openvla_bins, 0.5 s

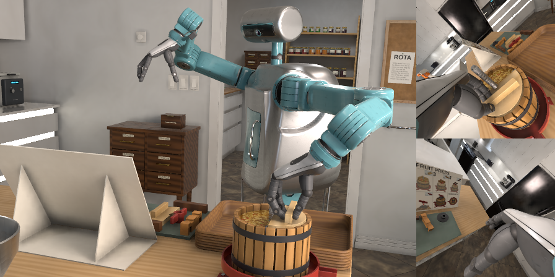R -167 -203 1581, -3 98 18, -99 -1 -14, 96, tips 15 -12 123, 21 106 124, 4 106 125. L 170 155 980, -5 98 21, 95 10 -28, 8, tips 15 -34 124, 24 -58 125, 6 -58 125. Base. Camera 506, 3 -98 -18

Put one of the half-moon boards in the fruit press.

128 128 128 128 128 128 255 128 128 128 128 128 128 128 128 128 127 130 128 128 128 127 0 127 139 133 130 122 130 129 122 131 128 128 128
